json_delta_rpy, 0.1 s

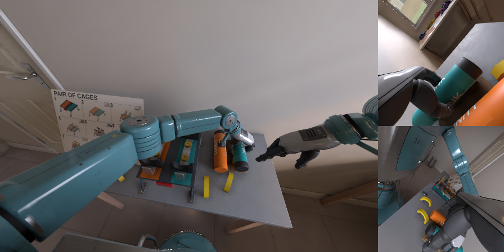R 371 -222 992, 0 0 -100, 6 100 0, 63, tips 15 -6 125, 15 100 126, 6 44 74. L 520 -171 830, 14 0 -99, 0 100 0, 50, tips 16 -16 124, 24 -81 126, 7 -81 125. Base. Head 8 47. Camera 162 10 1327, 68 10 -73, 14 -99 0

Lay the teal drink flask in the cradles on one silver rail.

{"right": {"grip": 0.65}, "left": {"position": {"x": -3.5, "y": 9.4, "z": 17.2}, "rotation": {"roll": 0.0, "pitch": 0.0, "yaw": -0.2}, "grip": 0.36}}
